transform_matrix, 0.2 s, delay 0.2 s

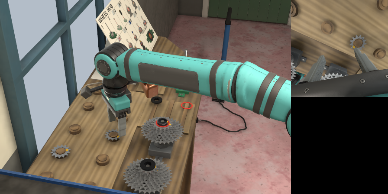R 683 -157 104, 0 0 -100, 72 -69 0, 70. Base. Camera 262 747 896, 28 -77 -57, -94 -34 0
matrix: 0.695 0.719 -0.002 0.683 0.719 -0.695 -0.001 -0.157 -0.002 -0.001 -1.000 0.104; gripper: 0.070
base: 0.000 0.000 0.000

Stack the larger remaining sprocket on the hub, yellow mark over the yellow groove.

matrix: 0.418 0.908 -0.001 0.770 0.908 -0.418 0.002 -0.115 0.001 -0.002 -1.000 0.080
